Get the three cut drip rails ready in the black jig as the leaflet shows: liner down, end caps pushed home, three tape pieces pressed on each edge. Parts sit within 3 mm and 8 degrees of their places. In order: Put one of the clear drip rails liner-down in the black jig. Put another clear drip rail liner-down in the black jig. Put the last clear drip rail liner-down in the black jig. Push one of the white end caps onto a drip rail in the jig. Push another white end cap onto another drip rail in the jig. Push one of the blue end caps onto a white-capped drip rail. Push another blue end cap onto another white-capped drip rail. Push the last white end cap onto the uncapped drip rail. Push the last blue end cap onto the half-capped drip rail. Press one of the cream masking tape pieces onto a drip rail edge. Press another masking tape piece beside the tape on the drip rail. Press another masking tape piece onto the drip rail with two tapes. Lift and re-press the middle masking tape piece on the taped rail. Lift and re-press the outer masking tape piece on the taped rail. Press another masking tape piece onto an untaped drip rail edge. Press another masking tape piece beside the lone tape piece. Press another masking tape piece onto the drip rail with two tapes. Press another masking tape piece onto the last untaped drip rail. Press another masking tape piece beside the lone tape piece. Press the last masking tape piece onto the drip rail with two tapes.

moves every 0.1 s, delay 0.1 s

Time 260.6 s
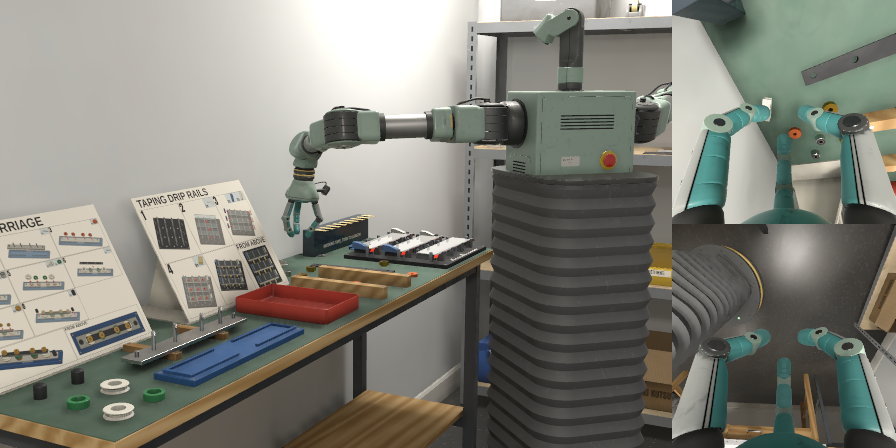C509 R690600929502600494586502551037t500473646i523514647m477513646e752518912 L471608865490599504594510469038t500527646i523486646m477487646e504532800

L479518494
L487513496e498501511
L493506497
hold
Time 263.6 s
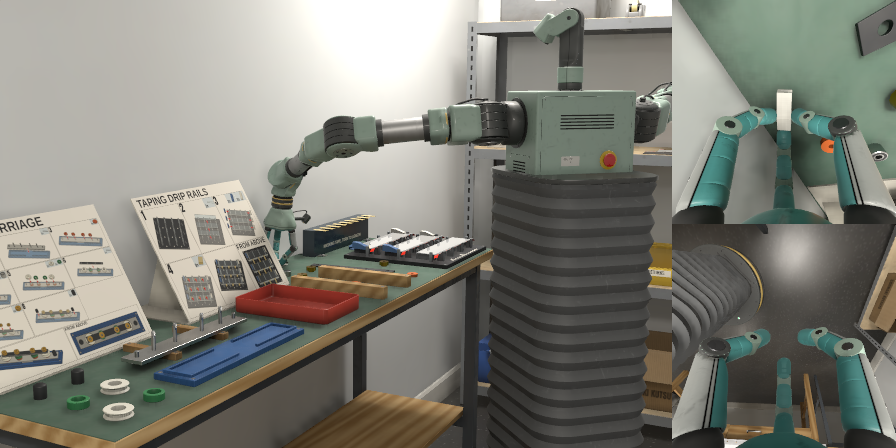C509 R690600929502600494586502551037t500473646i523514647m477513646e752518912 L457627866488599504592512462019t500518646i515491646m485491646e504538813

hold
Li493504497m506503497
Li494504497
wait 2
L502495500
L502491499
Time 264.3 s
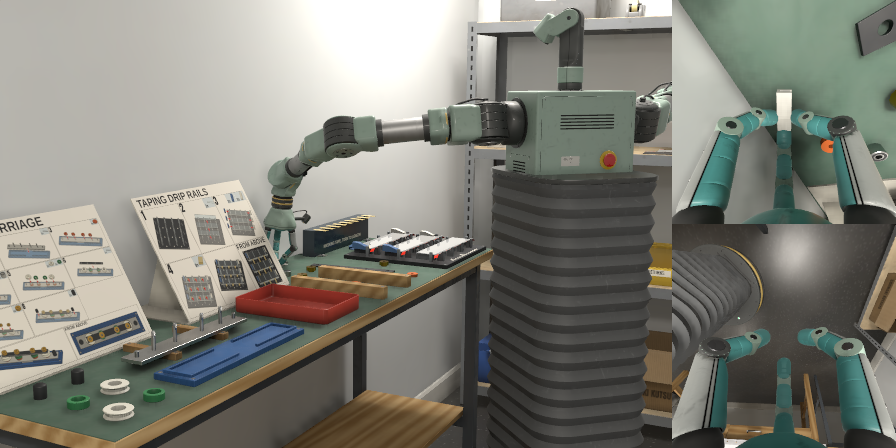C509 R690600929502600494586502551037t500473646i523514647m477513646e752518912 L457627866488599504592512462015t500517646i513492646m487493645e504538813

L505484498
L509476497
L518466497
L527459498
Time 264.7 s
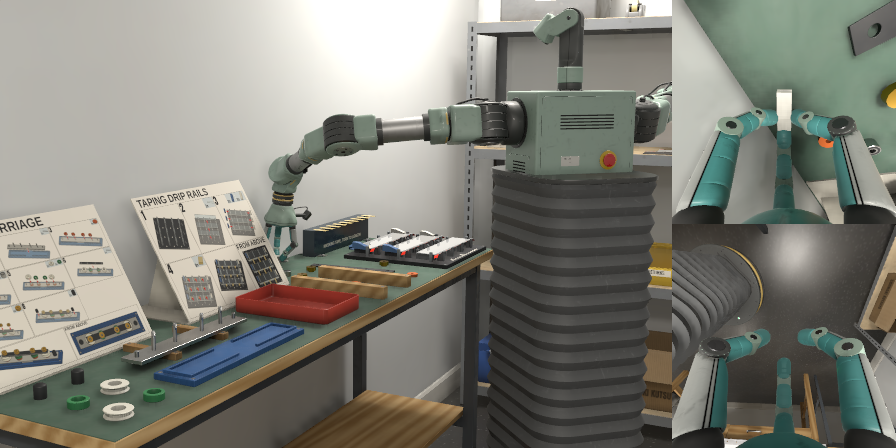C509 R690600929502600494586502551037t500473646i523514647m477513646e752518912 L458624865488599504592512462015t500517646i513492646m487493645e504536811

L540456504500502500500
L550459511499505500500
L560467521499509500500
L566476528499513499500
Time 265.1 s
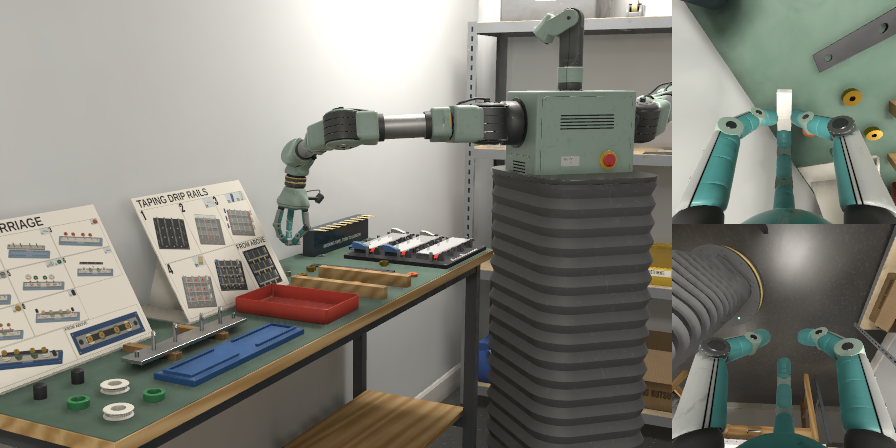C509 R690600929502600494586502551037t500473646i523514647m477513646e752518912 L469611866488599505591513460015t500517646i513492646m487493645e504532802

L570486535499516499500
L573493539498519499500
L575498542498520499500i495505497e498497540
L576499542498520499500e499496547
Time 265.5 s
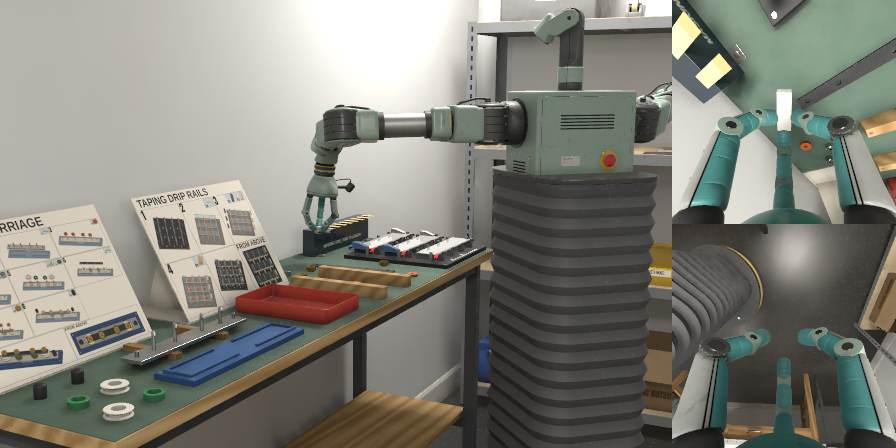C509 R690600929502600494586502551037t500473646i523514647m477513646e752518912 L490605877489599505583512446015t500517646i513492646m487493645e504531805

L576499542499520499500
L576500542499521499500
L576499542499521499500
L576499542499521499500
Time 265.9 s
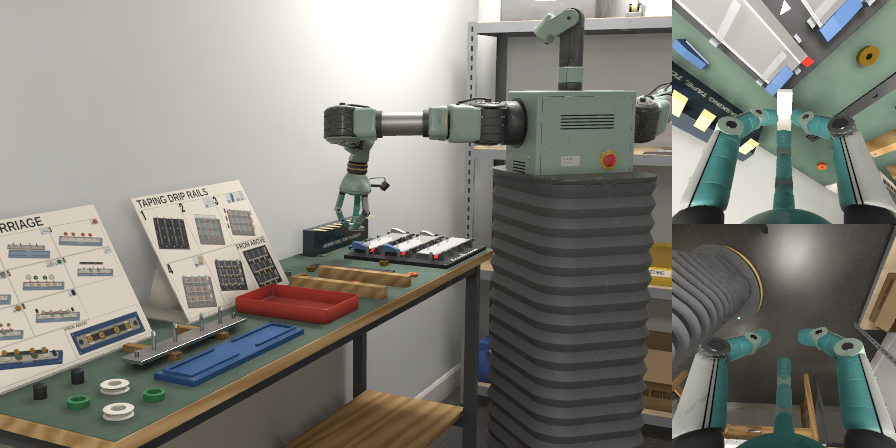C509 R690600929502600494586502551037t500473646i523514647m477513646e752518912 L514606890491599505569510428015t500517646i514492646m487493645e504530820

L576500542499521499500
L575500542499521499500
L575500542500521499500
L575500541500521499500
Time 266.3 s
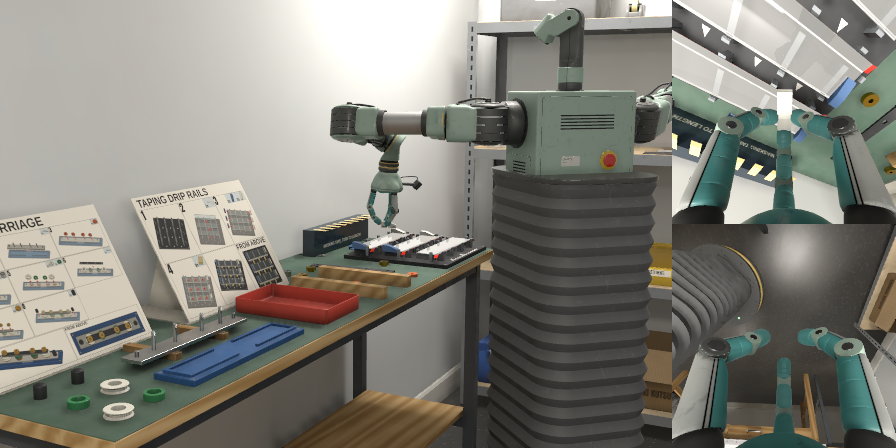C509 R690600929502600494586502551037t500473646i523514647m477513646e752518912 L539606904493600506550508414015t500517646i514492646m487493645e509531841

L576500541500521499500
L576500541500521499500i494505497m504503498
L575500542500520499500
L573500541500520499500
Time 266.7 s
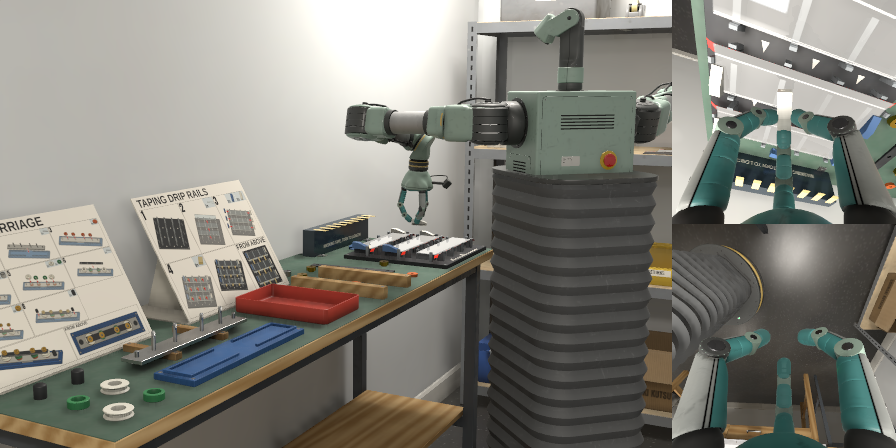C509 R690600929502600494586502551037t500473646i523514647m477513646e752518912 L563606918495600506529508404015t500517646i514492646m487493645e520531863

L567503538500519500500
L559507532500517500500
L545515524500513500500
L532520516501509499500
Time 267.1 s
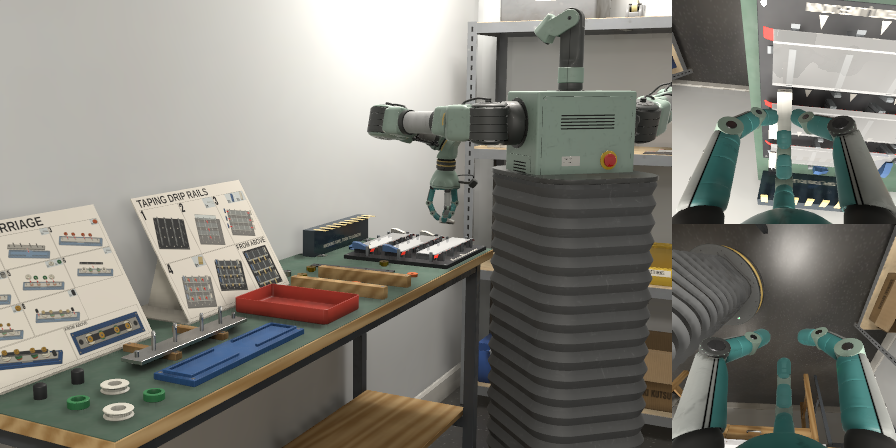C509 R690600929502600494586502551037t500473646i523514647m477513646e752518912 L585608931497600506508507401015t500517646i514492646m487493645e537532880

L517524509
L508525504
L502521500
L500515499500500500500
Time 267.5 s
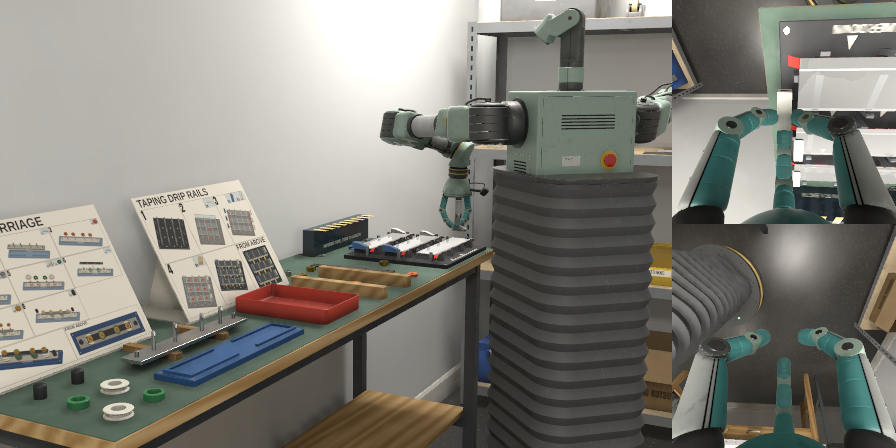C509 R690600929502600494586502551037t500473646i523514647m477513646e752518911 L594615936498600507500507400015t500517646i514492646m487493645e544537886

hold
L499503499
hold
hold
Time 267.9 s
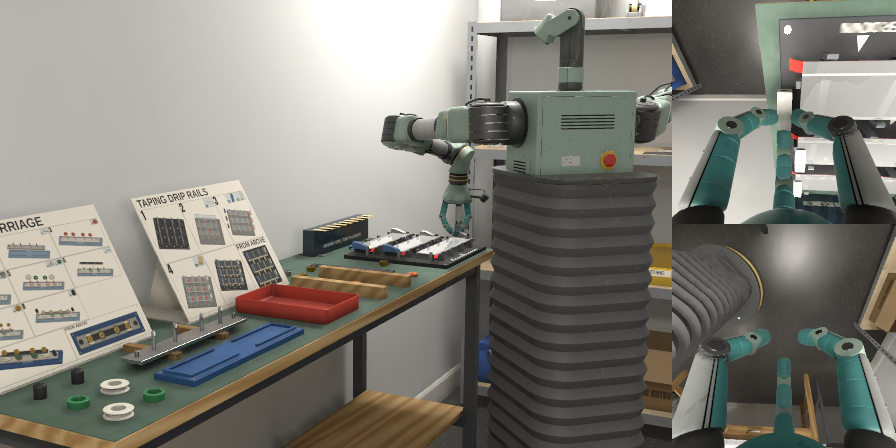C509 R690600929502600494586502551037t500473646i523514647m477513646e752518911 L594619936498600507500507400015t500517646i514492646m487493645e545539886

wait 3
L499499498
hold
L498499498
L499499498
L499499498
hold
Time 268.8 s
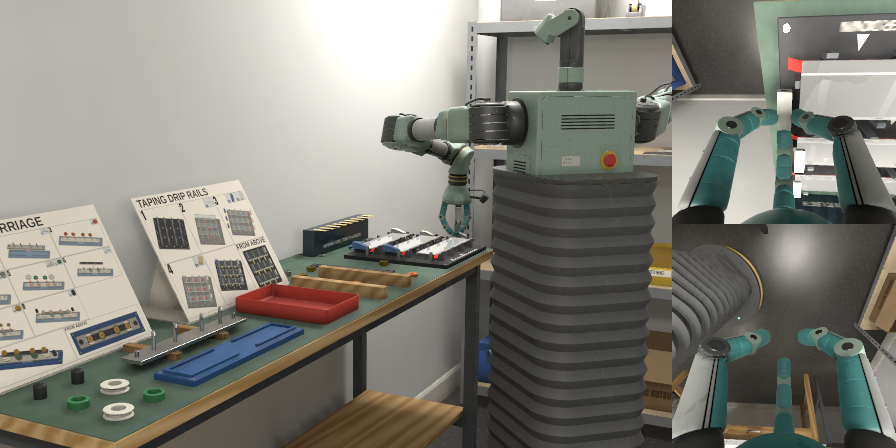C509 R690600929502600494586502551037t500473646i523514647m477513646e752518911 L593619935498600507500507400015t500517646i514492646m487493645e545539886

hold
L499499498
L499500497500499500500
L498501496
L497501495500498499500
L496501494
L496500493
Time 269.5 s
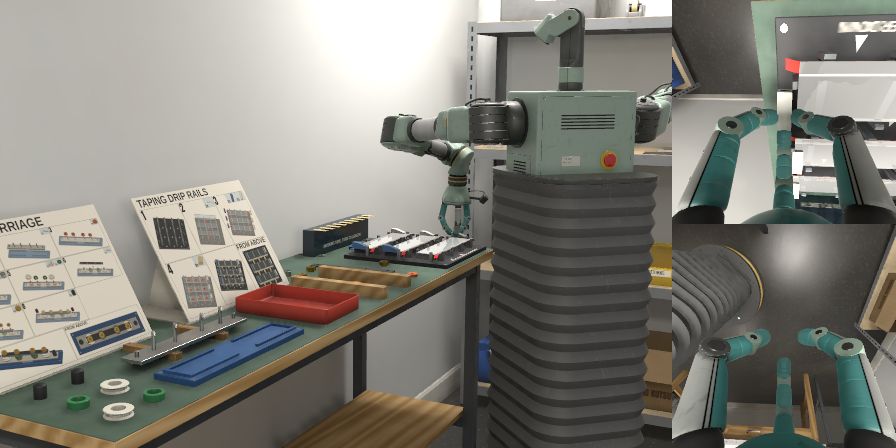C509 R690600929502600494586502551037t500473646i523514647m477513646e752518911 L593620935498600507501507400015t500517646i514492646m487493645e544540885

L496500492t500494497i494506496m503503498
L496500492
L496500492
L496499492
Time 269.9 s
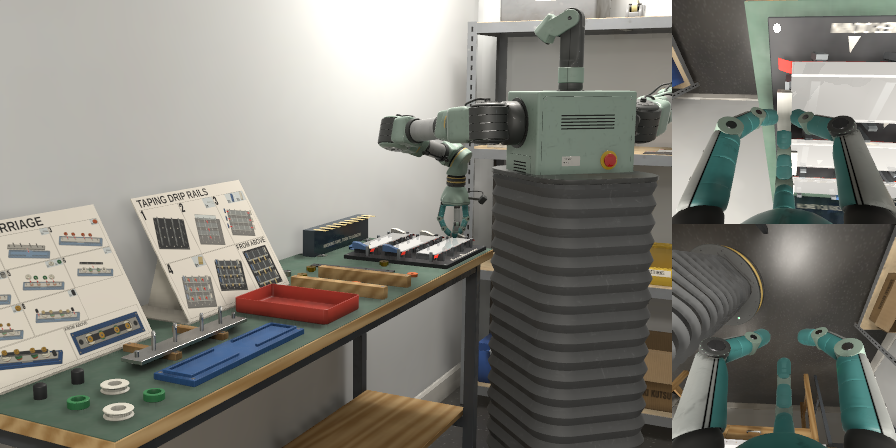C509 R690600929502600494586502551037t500473646i523514647m477513646e752518911 L592620933498600507502507400015t500516645i514492646m487493645e542540884

L496499492
L496499493
L496499493
L497499493
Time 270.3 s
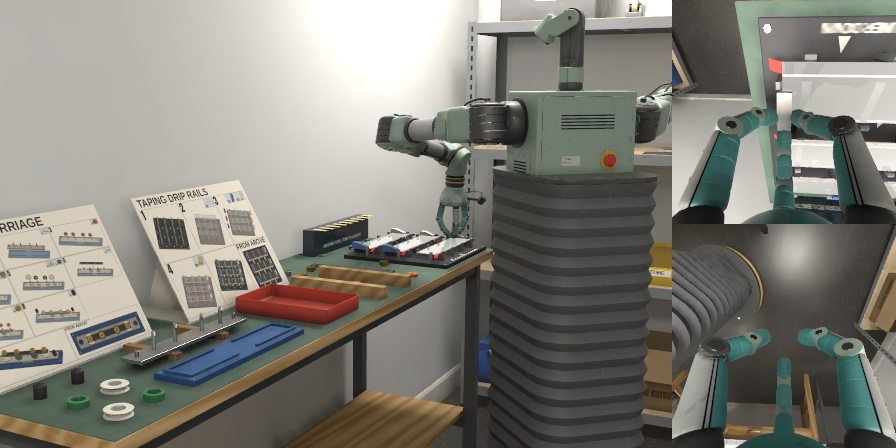C509 R690600929502600494586502551037t500473646i523514647m477513646e752518911 L591620931498600507502507400015t500516645i513492646m487493645e541540883

hold
hold
L499499496
hold
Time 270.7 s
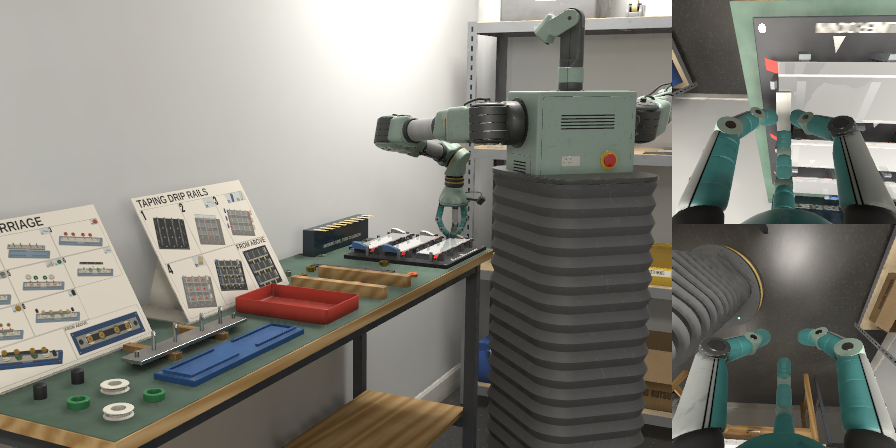C509 R690600929502600493586502551037t500473646i523514647m477513646e752518911 L590620930499600507502507400015t500516645i514492646m487492645e540540882

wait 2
L499499498
Lt500496499i495505497m503503499
Lt500499500i498502499m501501500
L500499498t500501500i501500500m499500500
Lt500502500i502499500m498499500
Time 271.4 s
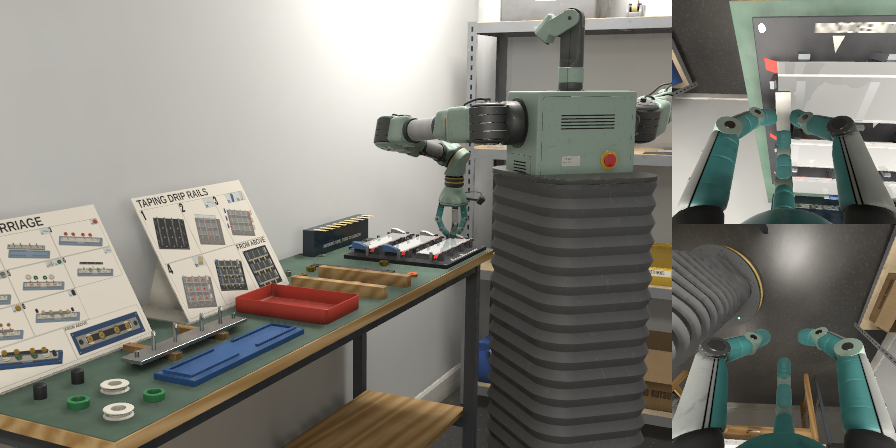C509 R690600929502600494586502551037t500473646i523514647m477513646e752518911 L590620930499600507502507400016t500516646i515491646m487492646e540540882

Lt500504500i503499500m497498500
Lt500504500i503499500m496498500
Lt500504500i503499500
Lt500504500
hold
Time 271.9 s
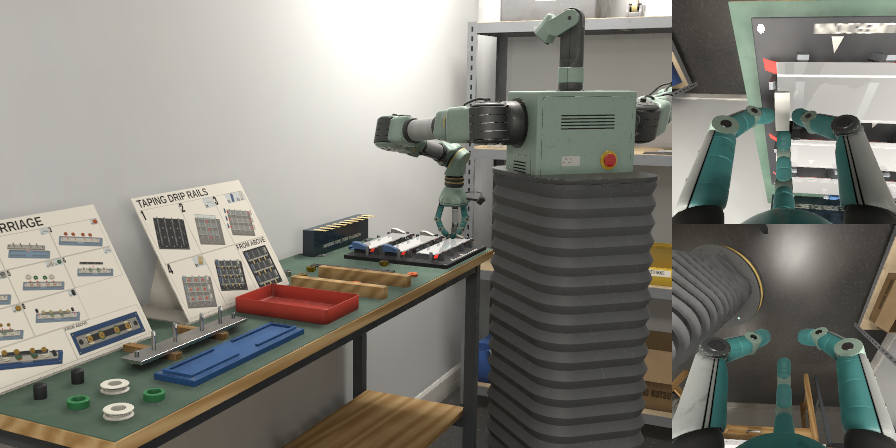C509 R690600929502600494586502551037t500473646i523514647m477513646e752518911 L590620930498600507502507400024t500519645i518489646m483490646e540540882

hold
hold
L499496499
L499491499
L499483499500499500500
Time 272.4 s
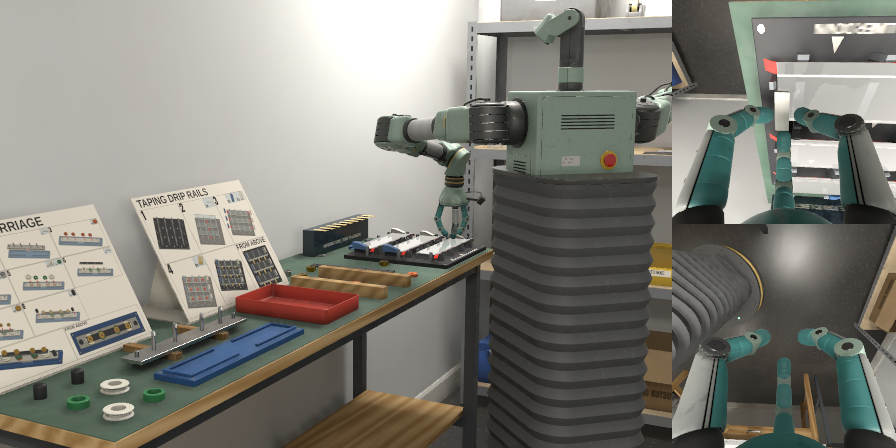C509 R690600929502600494586502551037t500473646i523514647m477513646e752518911 L590620930498600507502507400027t500522645i519489646m482490646e540540882

L498476499501497499500t500505501i505497500m494497500
L495471499502491498500t500514502i512493501m487492501
L490469500504484496500t500522501i519489501m480488501
L483472500506473494500t500526501i523487501m476486501
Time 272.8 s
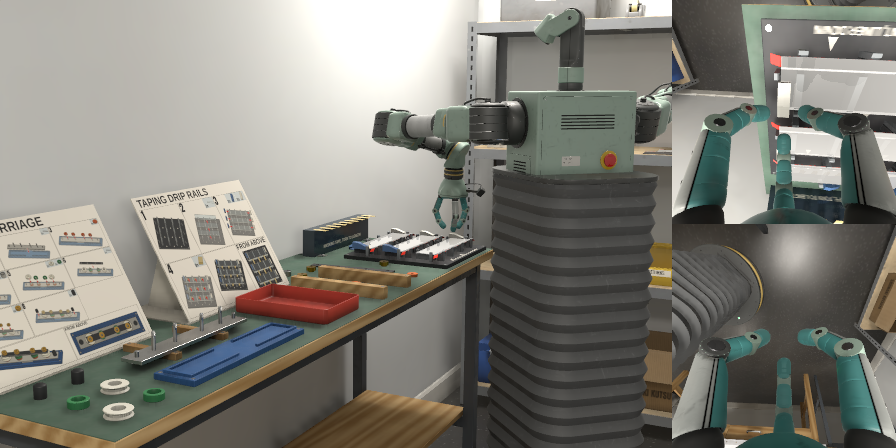C509 R690600929502600494586502551037t500473646i523514647m477513646e752518911 L589613930499600508507508401043t500530647i525485646m475485646e538536881

L478476501508463491500t500527500i525486500m474486500
L472482501509454489500t500520500i519489500m481489500
L469487502510448487500i512493499e471519467
L468490502510446485500i505497499e472523465
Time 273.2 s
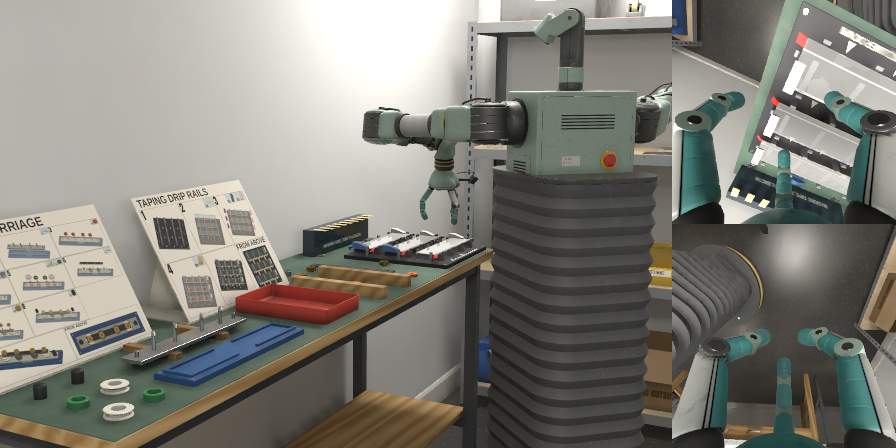C509 R690600929502600494586502551037t500473646i523514647m477513646e752518911 L583606931504598517547513413103t500560647i551470647m448470647e531535875

L467492502510445483500e474524464
L467492502509445480500
L467491502509446478500
L467491502509447476500
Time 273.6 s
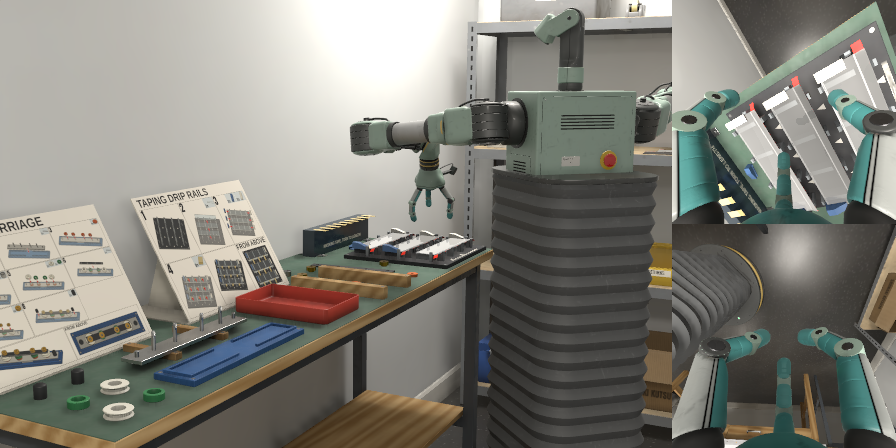C509 R690600929502600494586502551037t500473646i523514647m477513646e752518911 L572603932508595531590506457109t500563647i554468647m446469647e522542863

L467491502508448475500
L467492502507449473500
L467492502506449471500
L468492502506451469500
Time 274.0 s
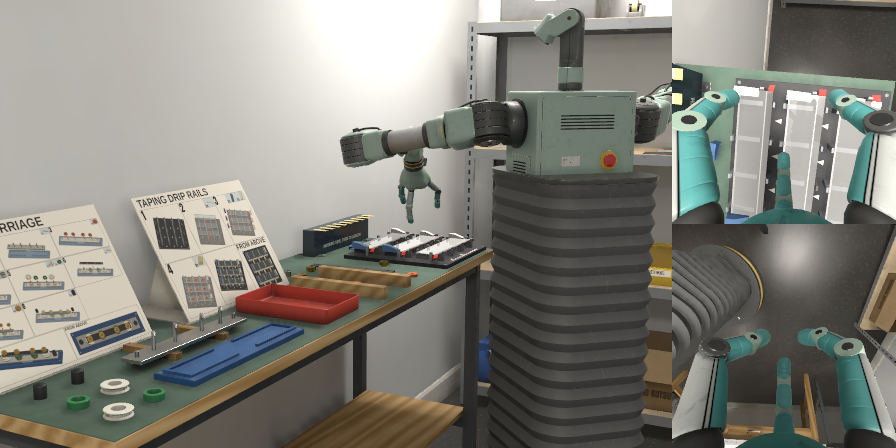C509 R690600929502600494586502551037t500473646i523514647m477513646e752518911 L562600934512589545597480513109t500563647i554468647m446469647e515548851

L468491503506452467500
L468491503506453466500
L467491502505454464500
L468492502504455462500
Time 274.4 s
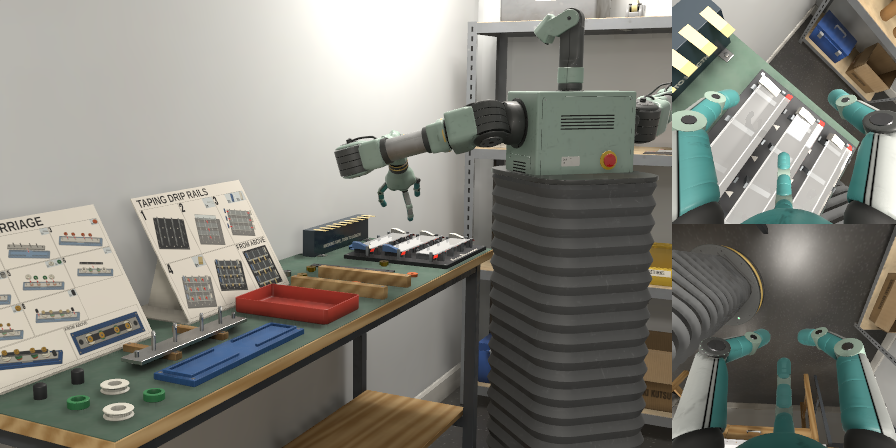C509 R690600929502600494586502551037t500473646i523514647m477513646e752518911 L551598936516580557564447556109t500563647i554468647m446469647e512554839

L468492502504457460500
L468492503503459459500
L468493503503461458500
L470495503503464460500
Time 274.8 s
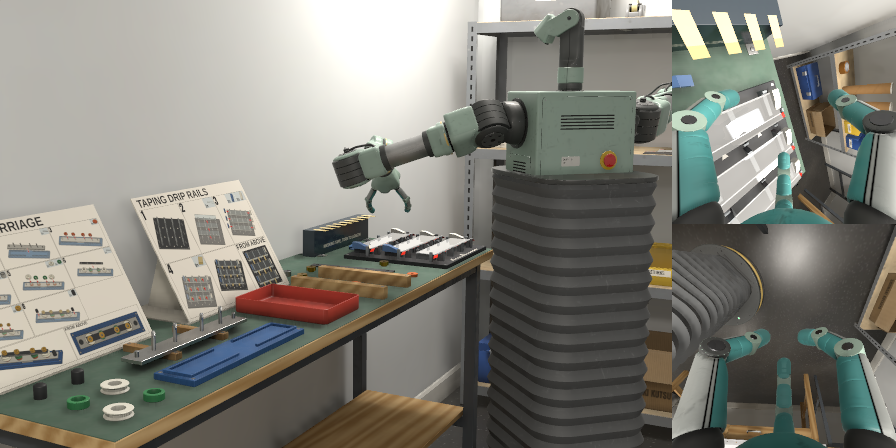C509 R690600929502600494586502551037t500473646i523514647m477513646e752518912 L541595937519570568504430571109t500563647i554468647m446469647e511560830

L471500503503468463500
L475508503502475471500
L479516503501482478500
L484524504501489487500
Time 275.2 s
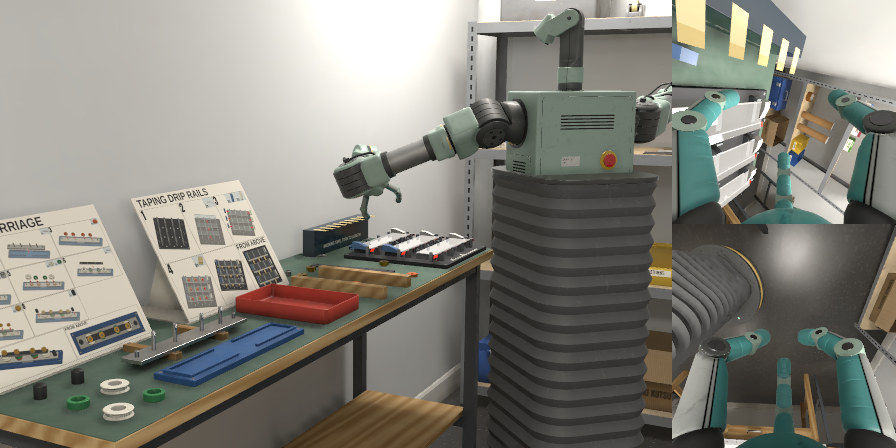C509 R690600929502600494586502551037t500473646i523514647m477513646e752518912 L532596939520561577453437562109t500563647i554468647m446469647e512565824

L487528505
L489527505
L490523505
L493517503
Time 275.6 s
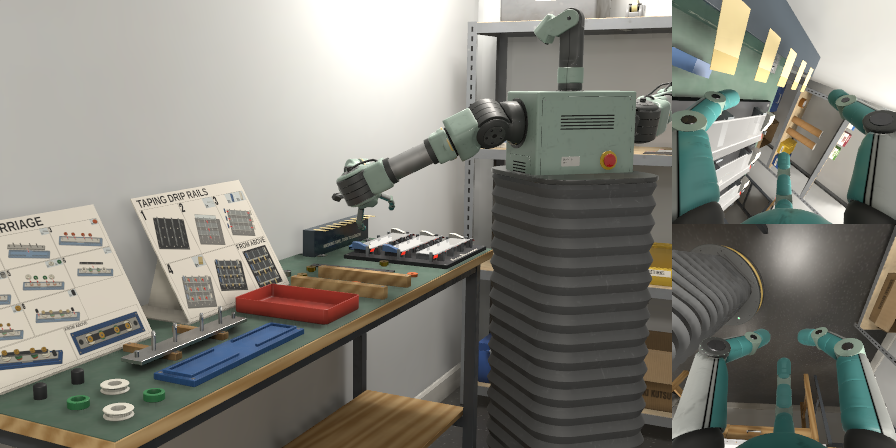C509 R690600929502600494586502551037t500473646i523514647m477513646e752518912 L527605941520559579444441558109t500563647i554468647m446469647e514570823

L495512502
hold
hold
hold
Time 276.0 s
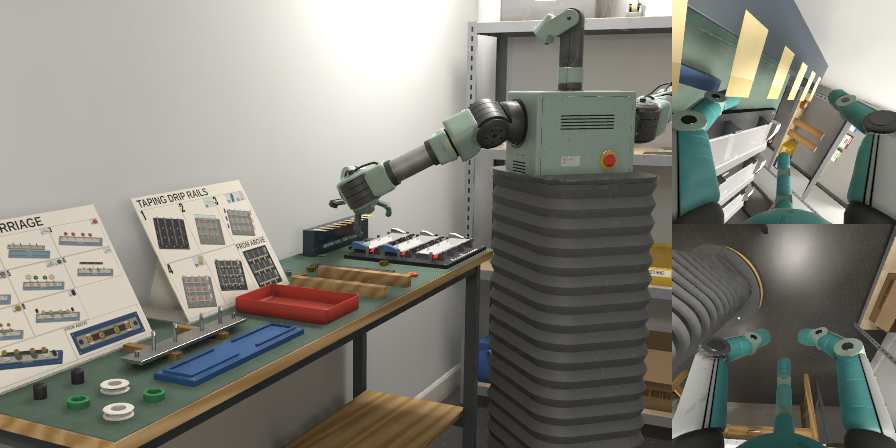C509 R690600929502600494586502551037t500473646i523514647m477513646e752518912 L525609942520559579444441558109t500563647i554468647m446469647e516573824

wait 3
L502498499
L502498500
hold
hold
L501498499
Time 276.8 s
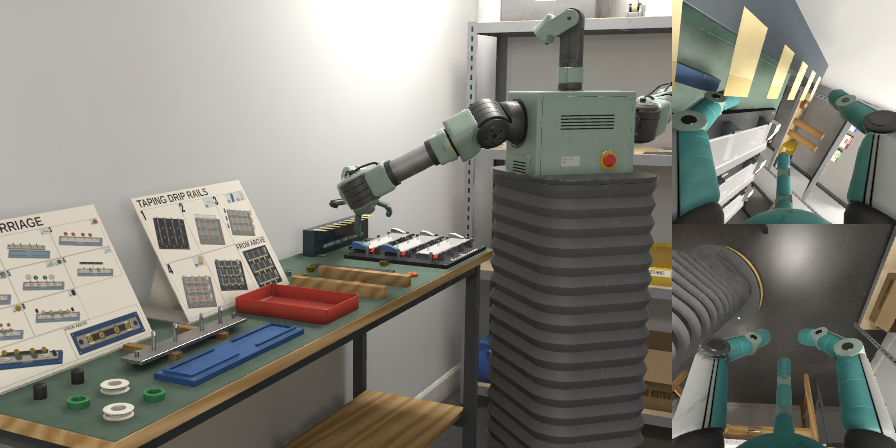C509 R690600929502600494586502551037t500473646i523514647m477513646e752518912 L526609942520559579444441558109t500563647i554468647m446469647e516573825

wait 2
L500501500
L499505501
L499508501
L499508501499500500500
L500507500
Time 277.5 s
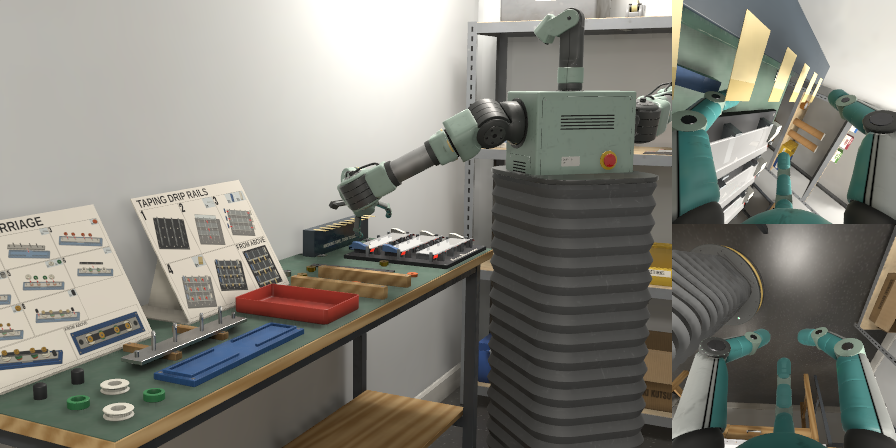C509 R690600929502600494586502551037t500473646i523514647m477513646e752518912 L525610942520559579444441558109t500563647i554468647m446469647e516574825

L500505499
L501503499
hold
L501499499
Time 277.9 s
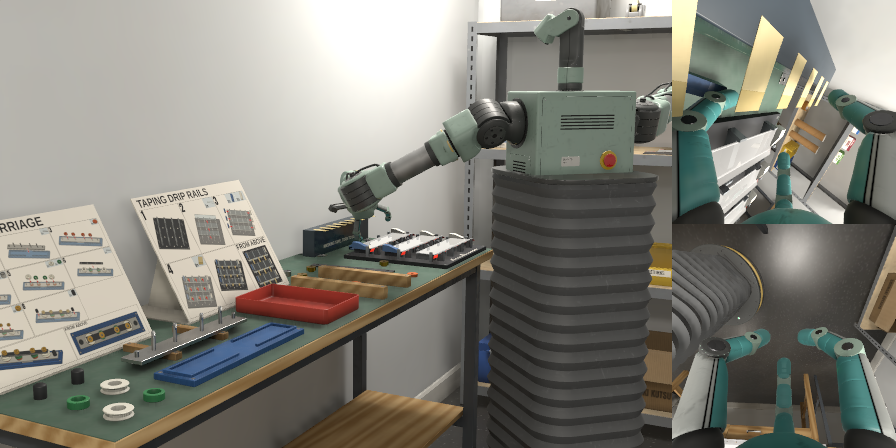C509 R690600929502600494586502551037t500473646i523514647m477513646e752518912 L525613943520559578444441559109t500563647i554468647m446469647e517574826

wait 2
L500499499
L500501498
L500502498
L500503498
hold
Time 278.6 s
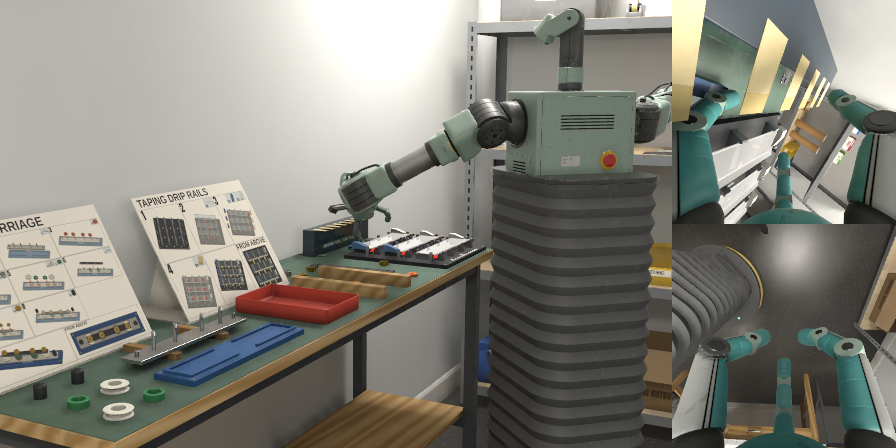C509 R690600929502600494586502551037t500473646i523514647m477513646e752518912 L525614942520559578444441559108t500563647i554469647m446469647e517575826

L501502499
L501502498i503498500
L500502497i504497500
L498501493i505496500
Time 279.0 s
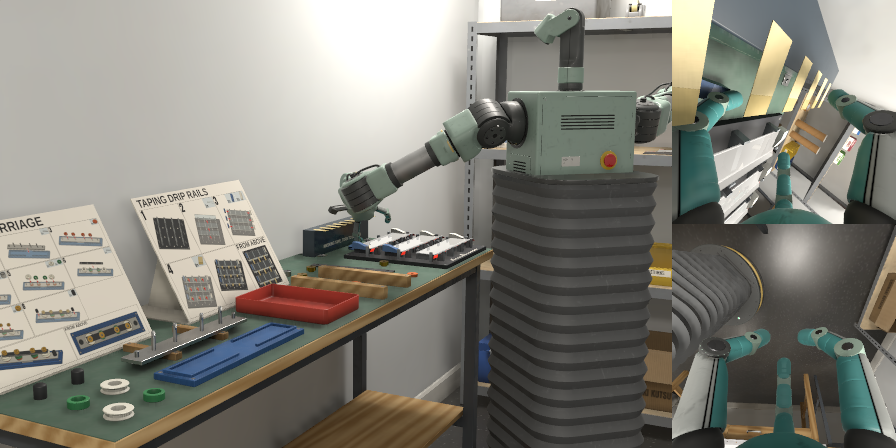C509 R690600929502600494586502551037t500473646i523514647m477513646e752518912 L525614942519559578444441559107t500563647i551471647m446469647e517575826

L496500489i506495500
L494500484i507494499
L493501481i508494499
L492501480
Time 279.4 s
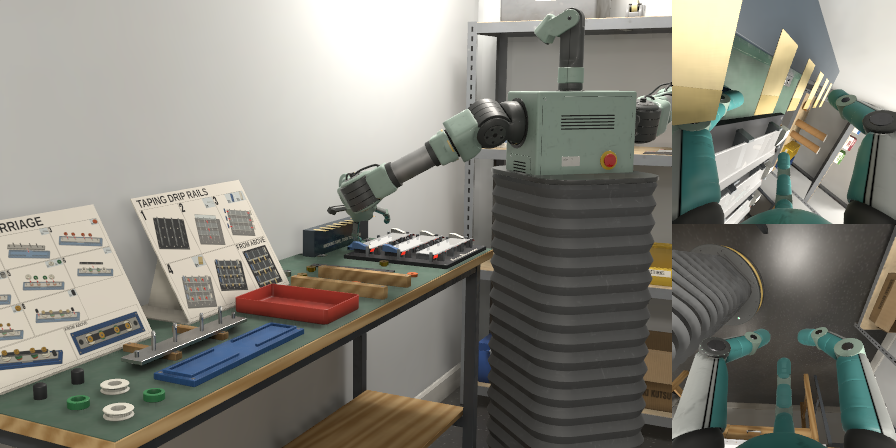C509 R690600929502600494586502551037t500473646i523514647m477513646e752518912 L524614940519559578444441559107t500563647i551471647m446469647e516574823

L492502480i508494498
L492502480i509493498
L492502480i509492498
L492502480i510492498
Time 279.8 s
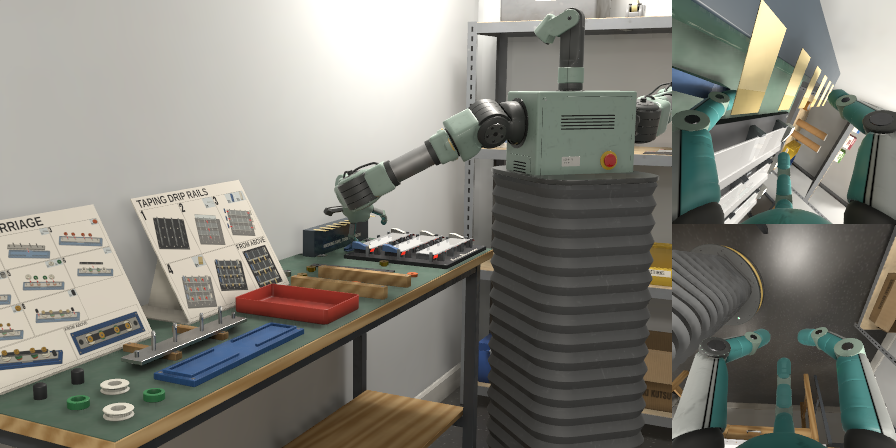C509 R690600929502600494586502551037t500473646i523514647m477513646e752518912 L521614934519559578444441558107t500563647i552471647m446469647e515572818

L492502480i510492498
L493502483i511491498
L495502486
L497502490i511491498
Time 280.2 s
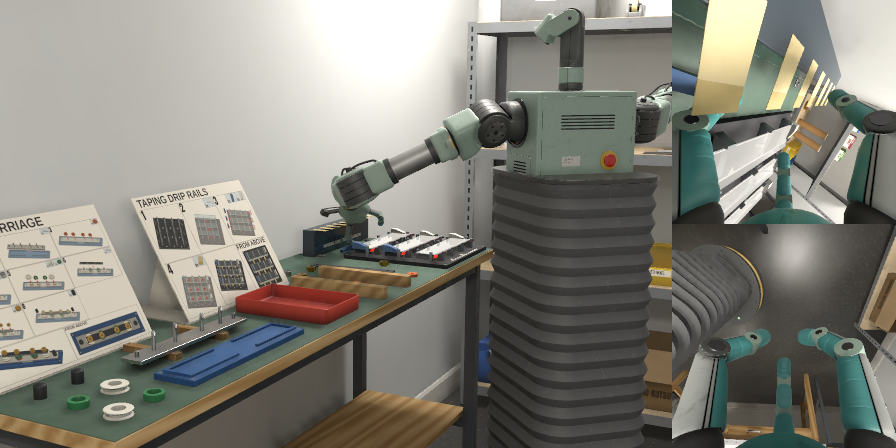C509 R690600929502600494586502551037t500473646i523514647m477513646e752518912 L518614929519559578444441558107t500563647i553471647m446469647e513570813

Li511490497
L500502496
Li511490497
hold
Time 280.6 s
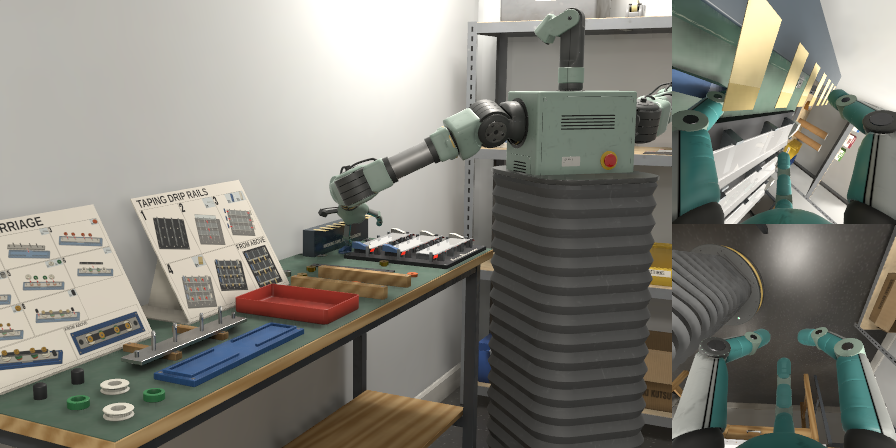C509 R690600929502600494586502551037t500473646i523514647m477513646e752518912 L517614927519559578445441558108t500563647i554470647m446469647e513569811

hold
L501500497i511490497
L500498497
L499497496
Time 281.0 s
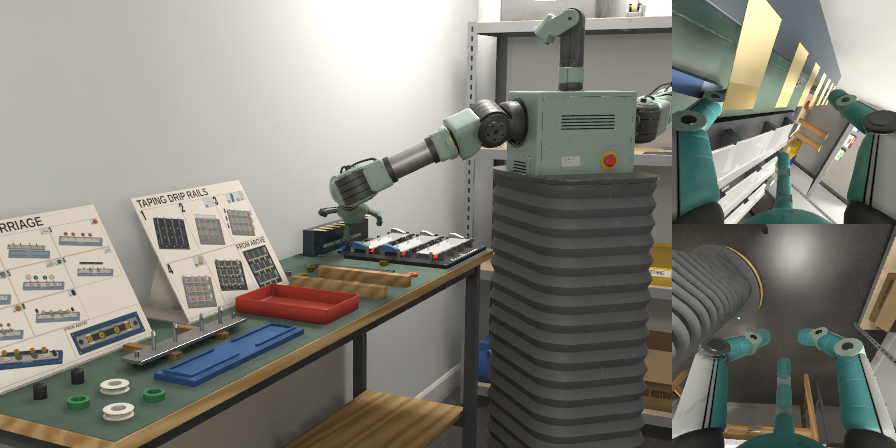C509 R690600929502600494586502551037t500473646i523514647m477513646e752518912 L517614927519559578444441559111t500563647i557466646m446469647e512569811

L497499494
L497501494i505496498
L498502494i503498499
Li502499499
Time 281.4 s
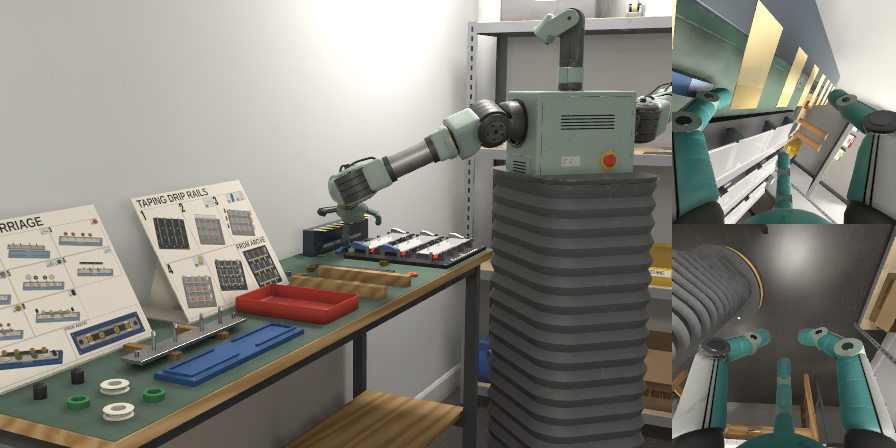C509 R690600929502600494586502551037t500473646i523514647m477513646e752518912 L516613926519559578444441559114t500563647i559463645m446469647e512568810

Li500501500
L500500497i499502500
L499500495i498502501
L497500490i498502501
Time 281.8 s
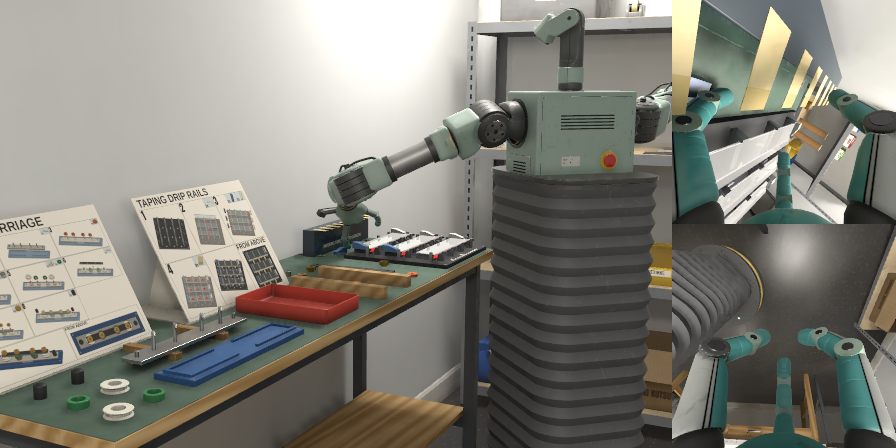C509 R690600929502600494586502551037t500473646i523514647m477513646e752518912 L516614925520560578444441559113t500563647i558465646m446469647e512568809

L494500484i498502501
L492500478i498502500
L490500474
L489500471
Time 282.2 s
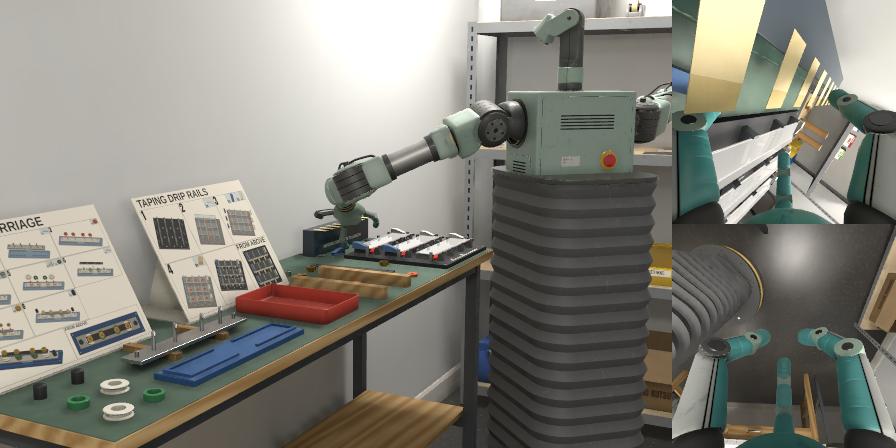C509 R690600929502600494586502551037t500473646i523514647m477513646e752518912 L514614920519560578444441559110t500563647i555468647m446469647e511566806

L488501470
L488501469
L488501469i501499500
L488501469
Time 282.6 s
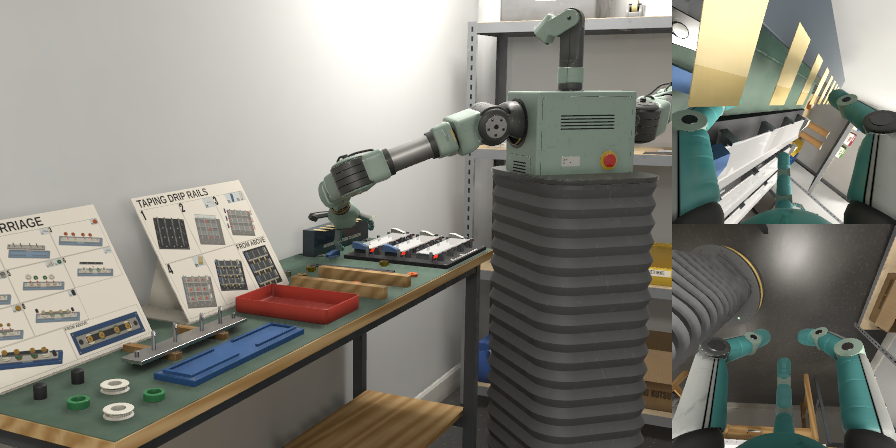C509 R690600929502600494586502551037t500473646i523514647m477513646e752518912 L510615911519559578444441559108t500563647i553470647m446469647e510561798

L488501469
L488501469i504497500
L488501469i504496500
L488501470i505495500
